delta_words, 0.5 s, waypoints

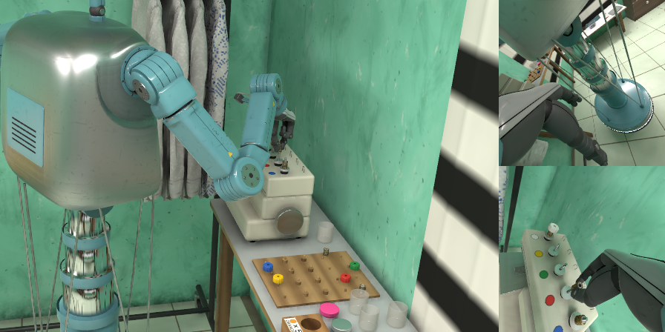R 132 735 1858, 0 100 0, 63 0 78, 2, tips 15 34 124, 16 58 125, 7 45 62. L -458 923 1982, -7 100 6, -62 -9 78, 96, tips 15 12 123, 21 -106 124, 4 -106 125. Base. Camera 1752, 3 40 92, 100 -6 0

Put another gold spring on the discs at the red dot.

R down 17 close 2t502510497i501491497m500500500 L right 0 B500500500
